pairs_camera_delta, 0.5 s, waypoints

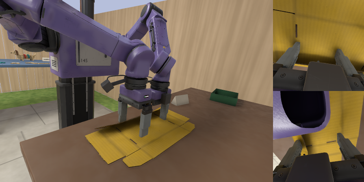R -13 106 428, -8 96 26, 67 25 -70, 94. L 71 110 519, -9 96 26, -74 11 -66, 94. Base. Camera 254, 10 -96 -27

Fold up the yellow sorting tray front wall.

R: position x=+4 y=+20 z=-3 rotation rx=-0.7 ry=+0.3 rz=-0.4 | L: position x=-3 y=+13 z=+5 rotation rx=+0.3 ry=+1.0 rz=+0.8 grip=+1 | base forward=+0 left=+0 turn_left=+0.0
